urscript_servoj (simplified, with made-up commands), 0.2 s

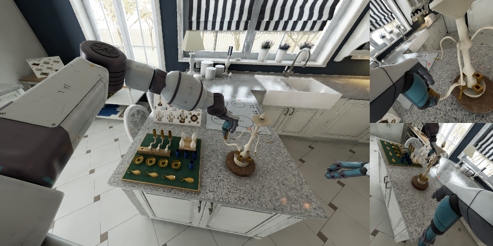R joints -46 70 58 120 98 -63 -31, 430 -521 244, 0 -1 -100, 77 64 -1, 119, tips 21 -14 152, 30 130 154, 6 130 154. L joints 111 20 -119 94 71 -31 48, 715 -119 180, -2 -6 -100, -74 67 -3, 34, tips 21 -31 153, 30 -85 155, 6 -85 154. Torso joints 555. Base. Head 13 40. Camera 131 18 695, 75 17 -64, 22 -98 0
right: servoj([-0.8059, 1.2304, 1.0153, 2.0900, 1.7170, -1.1004, -0.5371])
right: rq_move(0)
right: set_thumb([0.021, -0.014, 0.152])
right: set_index([0.030, 0.130, 0.154])
right: set_middle([0.006, 0.130, 0.154])
left: servoj([1.9309, 0.3537, -2.0816, 1.6401, 1.2342, -0.5400, 0.8441])
left: rq_move(182)
left: set_thumb([0.021, -0.031, 0.153])
left: set_index([0.030, -0.085, 0.155])
left: set_middle([0.006, -0.085, 0.154])
set_torso([0.555])
set_base([0.000, 0.000, 0.0000])
set_head([0.2194, 0.6902])

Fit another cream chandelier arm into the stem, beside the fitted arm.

right: servoj([-0.8083, 1.2327, 1.0099, 2.0880, 1.7158, -1.0976, -0.5370])
right: set_middle([0.006, 0.130, 0.155])
left: servoj([1.9645, 0.3613, -2.0825, 1.6497, 1.2938, -0.5463, 0.8094])
left: rq_move(183)
left: set_thumb([0.022, -0.031, 0.153])
left: set_index([0.030, -0.085, 0.154])
left: set_middle([0.006, -0.085, 0.155])
set_torso([0.556])
set_base([0.000, 0.000, 0.0001])
set_head([0.2170, 0.6897])
